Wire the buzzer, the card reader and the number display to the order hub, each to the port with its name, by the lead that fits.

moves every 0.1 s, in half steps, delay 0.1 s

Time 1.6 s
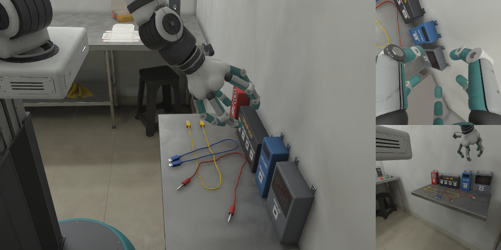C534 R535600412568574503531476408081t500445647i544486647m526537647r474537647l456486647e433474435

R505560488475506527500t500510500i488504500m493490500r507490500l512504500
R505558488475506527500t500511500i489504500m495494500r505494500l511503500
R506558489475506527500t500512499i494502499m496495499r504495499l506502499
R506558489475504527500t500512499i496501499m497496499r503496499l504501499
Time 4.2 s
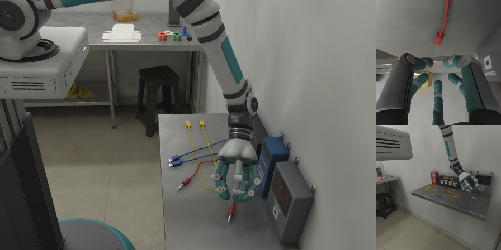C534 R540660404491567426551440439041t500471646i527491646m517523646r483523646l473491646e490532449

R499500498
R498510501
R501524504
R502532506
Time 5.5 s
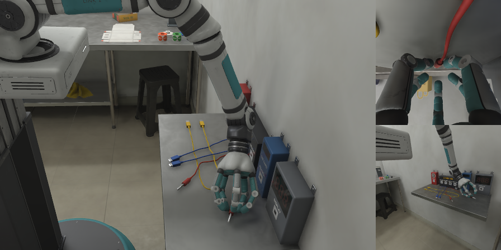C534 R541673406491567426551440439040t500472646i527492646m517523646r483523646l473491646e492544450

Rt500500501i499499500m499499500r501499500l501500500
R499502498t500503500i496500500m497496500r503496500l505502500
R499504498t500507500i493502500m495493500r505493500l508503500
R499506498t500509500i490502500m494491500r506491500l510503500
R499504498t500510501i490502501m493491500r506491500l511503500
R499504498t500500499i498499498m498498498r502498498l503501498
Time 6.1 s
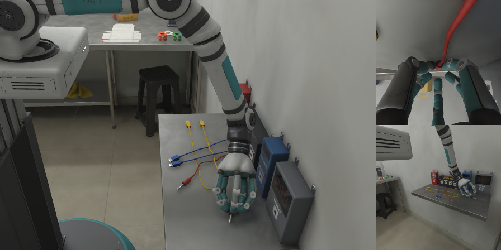C534 R541674406491567426551440439022t500481647i521496647m511515647r489515647l482494647e493545450

R497504497t500501497i494499495m497497495r503497495l504501495
R496506498t500502495i491499493m497496494r504496494l505502494
R497506500m497495496r503495496l505502496
Rt500505498i490499496m497495498r503495498l505502498
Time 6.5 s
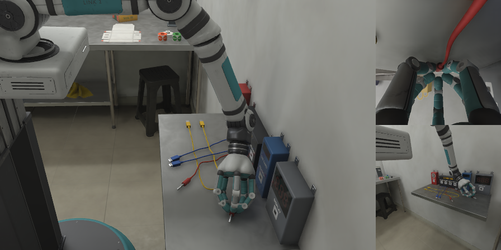C534 R541674406491567426551440439014t500482644i518499643m508511642r492511642l487496642e493546450

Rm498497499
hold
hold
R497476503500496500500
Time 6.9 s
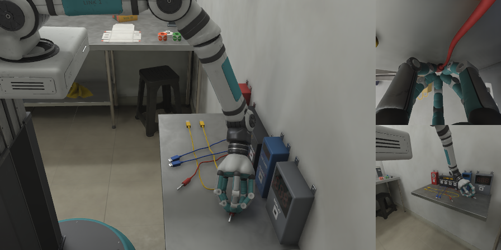C534 R541675406491567426551440439010t500483644i517501643m507509642r493509642l490496642e493546450

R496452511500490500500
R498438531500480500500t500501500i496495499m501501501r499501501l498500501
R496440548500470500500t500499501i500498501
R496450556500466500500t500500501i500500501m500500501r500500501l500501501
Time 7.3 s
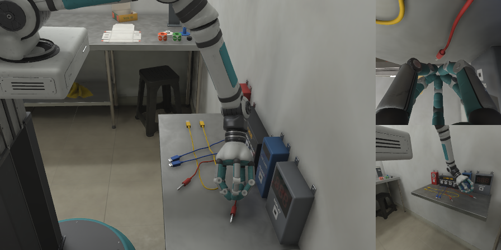C534 R541663412502567426560440447011t500484644i512496642m508510642r493510643l488496642e490532455

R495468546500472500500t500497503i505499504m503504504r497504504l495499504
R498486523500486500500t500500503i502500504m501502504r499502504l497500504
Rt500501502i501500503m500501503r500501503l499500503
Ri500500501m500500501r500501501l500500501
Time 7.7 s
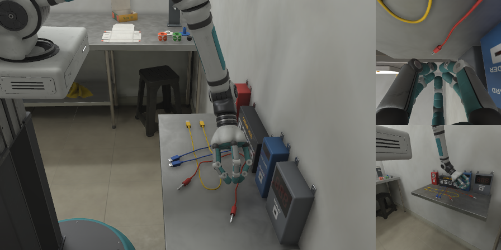C534 R541659419511567427567440456016t500483647i516495647m509513647r491512647l485495646e487526459

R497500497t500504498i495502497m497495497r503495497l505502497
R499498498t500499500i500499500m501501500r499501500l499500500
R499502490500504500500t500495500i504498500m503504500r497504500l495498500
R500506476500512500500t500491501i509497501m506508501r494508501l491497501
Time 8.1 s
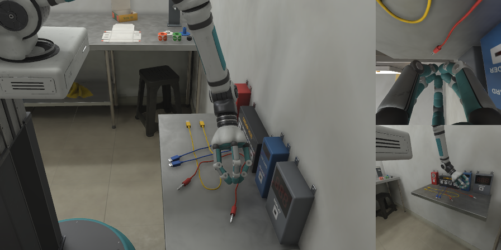C534 R541659418510567426566440455015t500484646i514495646m509512646r491512646l486496646e488527458

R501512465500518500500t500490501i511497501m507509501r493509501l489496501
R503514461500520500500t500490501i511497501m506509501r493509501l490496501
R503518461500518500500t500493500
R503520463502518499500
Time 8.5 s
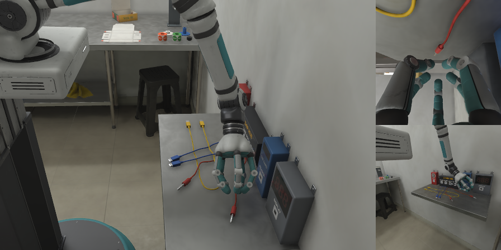C534 R542663410500567426559440446038t500472647i526492647m516522647r484522647l474491647e490533454

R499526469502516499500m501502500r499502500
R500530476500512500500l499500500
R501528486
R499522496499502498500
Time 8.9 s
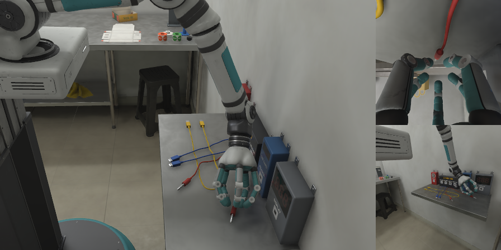C534 R542669405493567426554440441042t500471647i528491647m517523647r483523647l473491647e492539450

R499516498
R499512498
R497508500
hold
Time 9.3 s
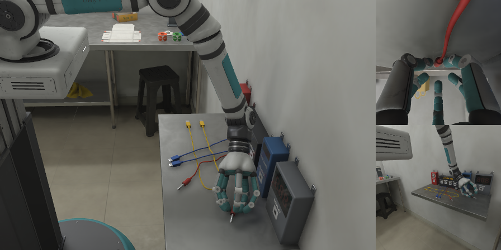C534 R542672405493567426553440441042t500471646i528491647m517523647r483524647l473491647e492543450

Ri500499500
R499500498
Ri499499500m499499500r501499500l501501500
R499502498t500503500i496500500m497496500r503496500l504502500
R499504498t500507500i493502500m495493500r505493500l508503500
R499504498t500509501i491502501m494491500r506491500l510503500
R499504498t500511501i489503501m493491500r507491500l511503500
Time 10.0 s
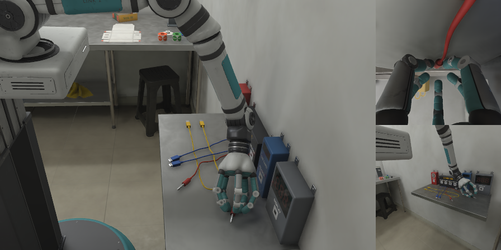C534 R542673405493567426553440441031t500476646i523493646m514519647r486519647l477493647e493544450

R499504498t500498500i494501500m496495499r504495499l506502499
R499504498i493500498m497496499r503496499l505502499
R499504498t500504497i492499495m498496497r503496497l504501497
R499506498t500509497i488500493m495493495r505493495l508503495
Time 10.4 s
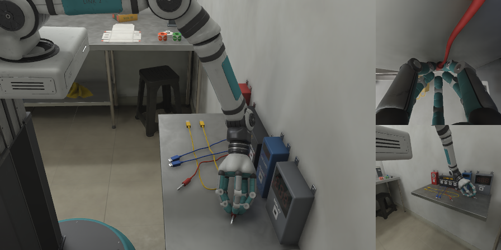C534 R542674405493567426553440441018t500480646i519498648m509513647r491513647l485495647e493545450

Rt500512496i485501492m493491493r507490493l511503493
Rm495493495r505493495l508503495
hold
R496500498
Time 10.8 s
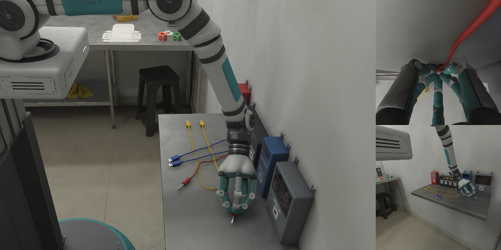C534 R542675405493567426553440441007t500485645i517502645m506507643r494508643l492496643e493546450

R496498498
R497482503500496500500
R498458510500492500500
R498440525502484499500
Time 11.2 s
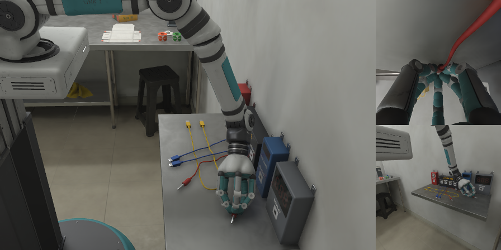C534 R542674406494567426554440441006t500485645i517502645m506507643r494508643l492496643e493544450

R495436544500472500500
R495446555500464500500
R494460561501462502500
R495470565501462502500
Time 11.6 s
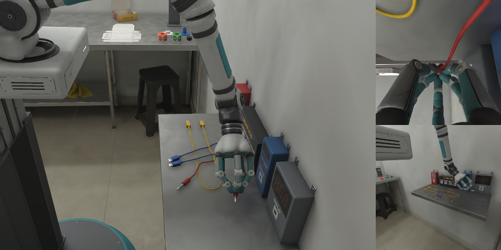C534 R542661415509567426564440453006t500485645i517502645m506507643r494508643l492496643e489529456

R495476571500464500500
R494480576500464500500
R494484582500462500500
R494490585502462499500
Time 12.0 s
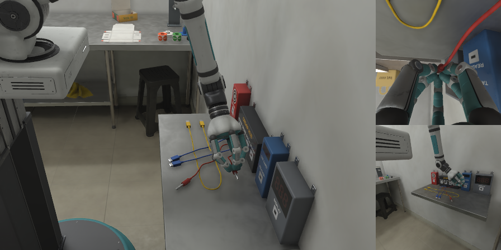C534 R542656431529567432576440473006t500485645i517502645m506507643r494508643l492496643e484520465

R492494589503464500500
R492496592501462502500
R493498593500462500500
R494500595500462500500
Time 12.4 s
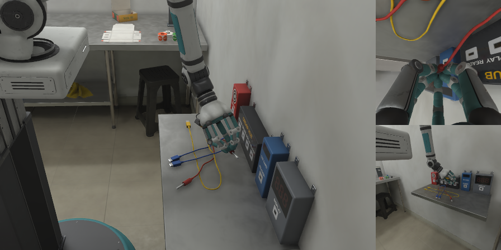C534 R541654451547568444580441496006t500485645i517502645m506507643r494508643l492496643e479516475

R493498596501462502500
R493498596503462500500
R493498593503464500500
R493498593500462500500
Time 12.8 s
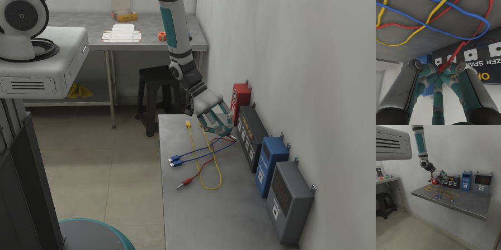C534 R540654474561568460578441519006t500485645i517502645m506507643r494508643l492496643e474515484

R493498590500462500500
R494498585501462502500
R496498580501462502500
R494498576503462500500
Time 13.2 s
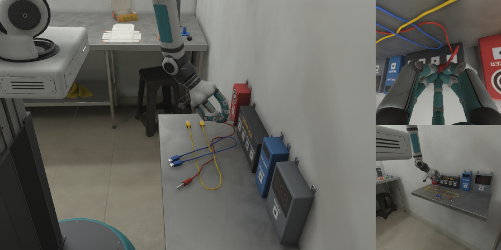C534 R539654495570568479570441540006t500485645i517502645m506507643r494508643l492496643e470514491

R492498570502462499500
R494498561500462500500
R495500555501462502500
R497498545501462502500
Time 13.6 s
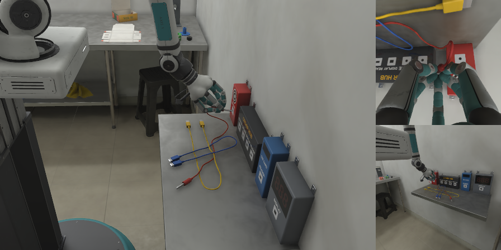C534 R538655512573569499556441559006t500485645i517502645m506507643r494508643l492496643e468514494

R497498537500462500500
R497498527500468500500
R497500515501476502500
R500498506503486500500
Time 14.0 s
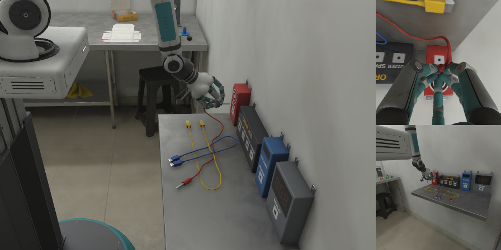C534 R538655522569569520537442573006t500485645i517502645m506507643r494508643l492496643e469514491

R497498500502494499500
R497498497500498500500
hold
hold
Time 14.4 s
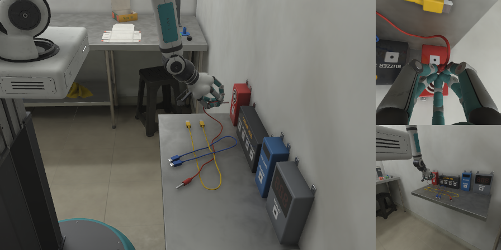C534 R538655522568569524534442574006t500485645i517502645m506507643r494508643l492496643e470514491

R500506500
R500520500
R504530499500500503500
R510532499
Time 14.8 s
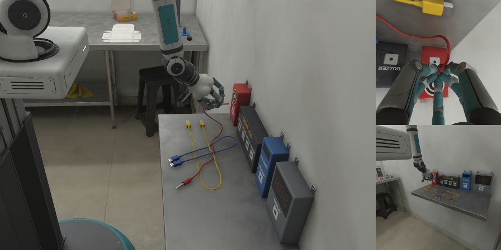C534 R538658523568570524534442574006t500485645i517502645m506507643r494508643l492496643e471518491

R511526501
R511516501
R510506499500500500500
R507504499
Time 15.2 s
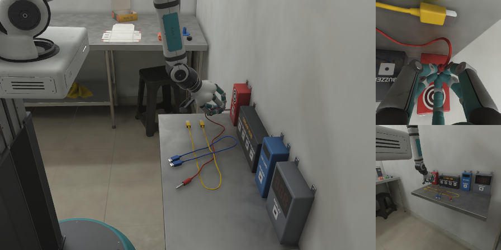C534 R541664523567570523534442574006t500485645i517502645m506507643r494508643l492496643e474522492

R506500500
R506498500
R507496499
R510496499
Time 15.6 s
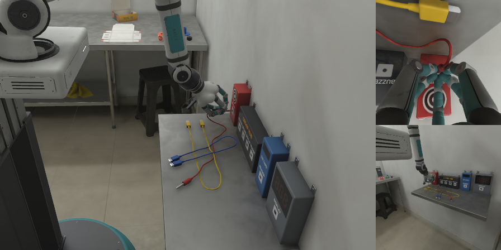C534 R543664523567570523535442574006t500485645i517502645m506507643r494508643l492496643e474523492

R511498498
R513498500
R513496500
R513496500
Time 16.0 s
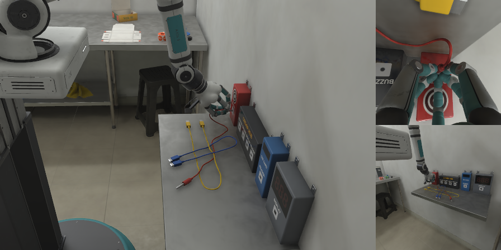C534 R546664524567570523535442574006t500485645i517502645m506507643r494508643l492496643e475524491

R509498498500500500500
hold
hold
Ri487500494
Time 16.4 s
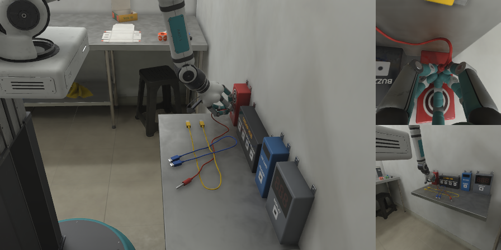C534 R547664524567571523535443574006t500485645i518503645m506507643r494508643l492496643e475524491

Rt500504498i491499496m498499499r502498498l501502499
Rt500496500i500496499m504506502r496506501l492499502
Rt500489502i508493501m509514504r491513503l484496504
Rt500487501i510493501m510514503r491514503l483496503
Rt500489501i510492501r491513503
Rt500495500i507492501r490513504l494498501
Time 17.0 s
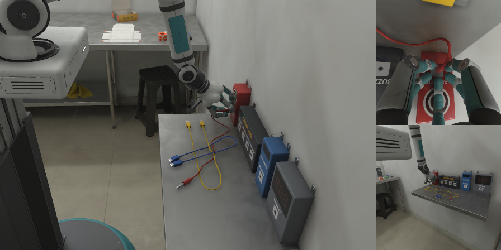C534 R547664523567571523535443574031t500473646i526496646m515520646r490515643l476492646e475524491

R503496500t500499500i502493500r490513504
Ri499497500r489513504
Ri498500500r488514505
Ri498501500r488514505
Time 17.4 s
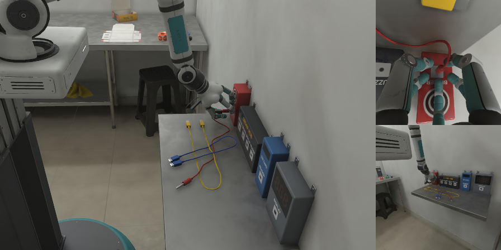C534 R546665523567571523535443574036t500471646i528491646m516522646r488518644l474491646e475524491

R500494503502506499500r487515505
R491496502502512496500r487515505
R484498503502518493500r487514505
R477500501502522493500
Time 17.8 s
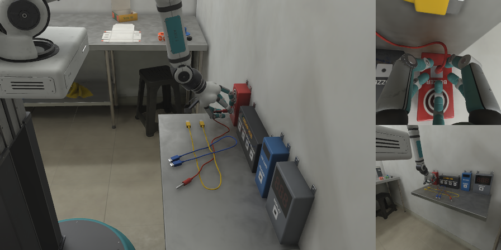C534 R544665524571568518539441571043t500471646i527491646m516522646r480527647l474491646e473525494

R473502499502524493500
R473504497501522492500r501499500
R482502497500514494500r507492498
Rr509490497
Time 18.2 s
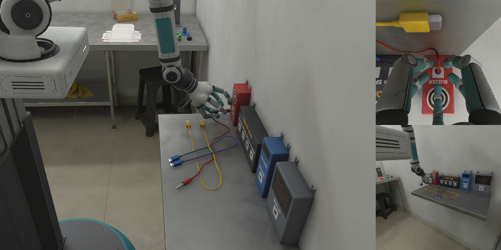C534 R540665524576565509545438564048t500471646i527491646m516522646r475532649l474491646e470527499

hold
hold
Rt500502500i498501500m499499500r502497499l502501500
Rt500505500i495502500m497496500r503495500l505502500
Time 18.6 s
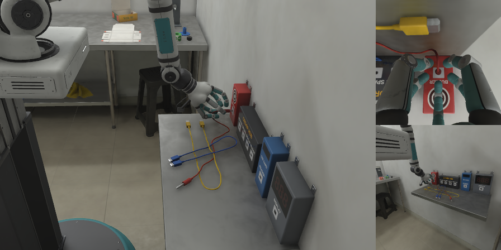C534 R540665524576564508546438564040t500472646i527491646m516522646r483523647l474491646e470527500

Rt500509500i492503500m495493500r505493500l508503500
R499500498t500511500i490503500m494491500r506491500l511503500
Rt500511500i489504500m493491500r507491500l512504500
R502498499t500507500i493502500m496495500l506502500
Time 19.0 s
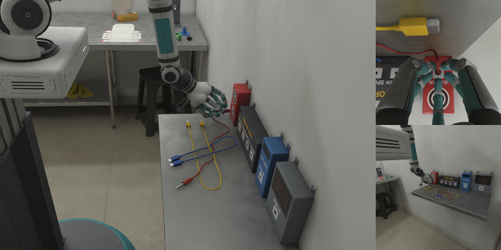C534 R540666524576564508546438564022t500482647i519494647m511515647r488516647l482494647e470527500

R504496499t500508496i488504494m493491494r508490494l511504494
R507496499t500501500i498500500m499499500r501498500l502501500
R510496499m499498501l502501500
R514496501t500504498i494502496m498496498r504494496l505502497
